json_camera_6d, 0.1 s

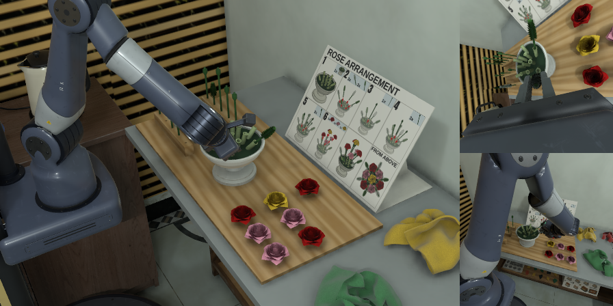R -2 -29 1428, 24 13 96, 52 82 -25, 21. Base. Camera 1841, -6 -81 -58
{"arm": {"position": [-0.002, -0.029, 1.428], "rotation": [0.816, -0.563, -0.128, 0.524, 0.815, -0.246], "gripper": 0.021}, "base": [0.000, 0.000, 0.000]}

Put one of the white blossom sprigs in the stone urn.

{"arm": {"position": [-0.002, -0.025, 1.442], "rotation": [0.817, -0.563, -0.128, 0.524, 0.816, -0.245], "gripper": 0.000}, "base": [0.000, 0.000, 0.000]}
